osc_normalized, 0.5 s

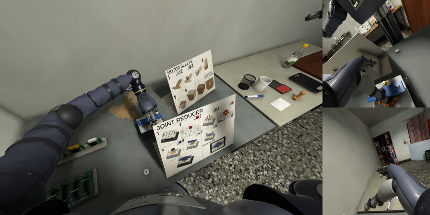R 470 -468 584, 91 -5 -40, 8 -95 31, 96, tips 15 -12 123, 21 106 124, 4 106 125, -13 107 122, -28 104 102. L 461 43 137, -18 -11 -98, 85 48 -21, 96, tips 15 11 123, 22 -105 125, 6 -102 126, -10 -40 66, -22 -39 59. Base. Camera 125 -5 654, 62 -4 -79, -6 -100 0

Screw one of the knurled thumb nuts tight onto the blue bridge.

[0.000, 0.000, 0.000, 0.000, 0.000, 0.000, -1.00, 0.000, 0.000, 0.000, 0.000, 0.000, 0.000, 0.000, 0.000, 0.000, 0.000, 0.000, 0.000, 0.000, 0.000, 0.000, -0.025, 0.090, 0.037, 0.000, 0.000, 0.042, -0.72, -0.002, -0.093, 0.005, 0.000, 0.063, 0.006, 0.000, 0.070, 0.000, 0.000, 0.000, 0.000, 0.000, 0.000, 0.000, 0.000, 0.000, 0.000]
